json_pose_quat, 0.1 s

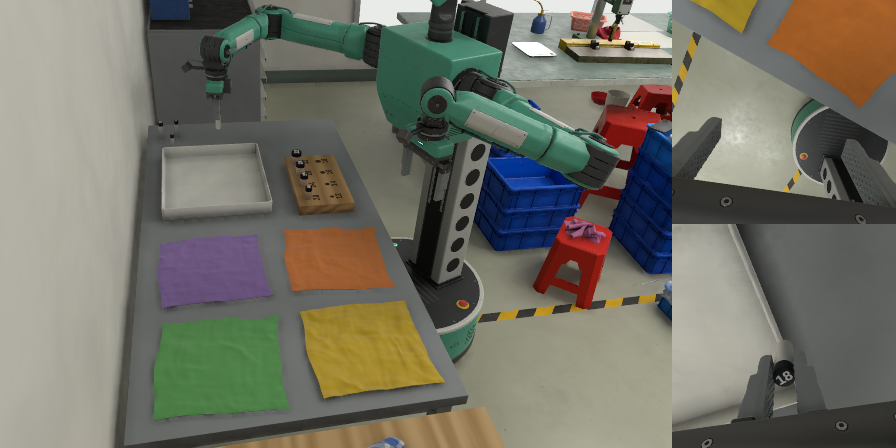R 616 -344 140, 1 -1 -100, -50 -87 1, 17. L 439 427 258, 0 -1 -100, -1 -100 1, 110. Base. Camera 1269 1282 938, -47 -67 -57, -84 54 6
{"right": {"position": [0.616, -0.344, 0.140], "rotation": [0.004, 0.966, -0.257, 0.005], "gripper": 0.017}, "left": {"position": [0.439, 0.427, 0.258], "rotation": [0.005, 1.000, -0.004, 0.002], "gripper": 0.110}, "base": [0.000, 0.000, 0.000]}

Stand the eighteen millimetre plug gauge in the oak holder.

{"right": {"position": [0.584, -0.311, 0.140], "rotation": [0.005, 0.970, -0.244, 0.005], "gripper": 0.011}, "left": {"position": [0.439, 0.427, 0.257], "rotation": [0.004, 1.000, -0.005, 0.002]}}
